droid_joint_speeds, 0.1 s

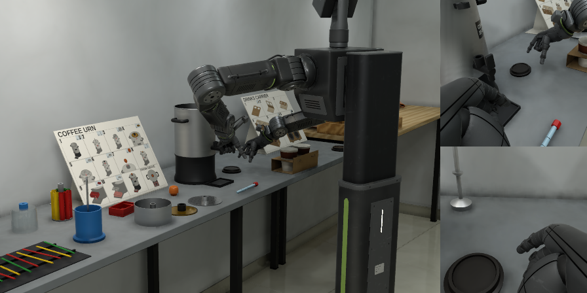R joints 53 28 -83 79 22 -36 99, 598 -37 57, 10 53 -84, 98 -19 -1, 60, tips 12 -11 103, 13 89 103, 6 36 62, -8 33 55, -18 33 50. L joints 65 90 -107 135 45 -14 62, 333 206 154, -13 -53 -84, -97 24 0, 61, tips 13 11 103, 13 -90 104, 5 -36 62, -9 -34 56, -18 -32 50. Torso joints 767. Base. Camera -1426 1597 641, 79 -58 -20, -60 -80 0

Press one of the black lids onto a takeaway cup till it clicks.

[-0.03, -0.50, -0.01, -0.74, 0.00, 0.24, -0.09, 0.25, 0.000, 0.000, 0.000, 0.000, 0.000, 0.000, 0.000, 0.000, 0.000, 0.000, 0.000, 0.000, 0.000, 0.000, 0.000, 0.00, 0.00, 0.00, 0.00, -0.02, 0.00, 0.02, 0.24, 0.000, 0.000, 0.000, 0.000, 0.000, 0.000, 0.000, 0.000, 0.000, 0.000, 0.000, 0.000, 0.000, 0.000, 0.000, 0.000, 0.000, 0.000, 0.00]
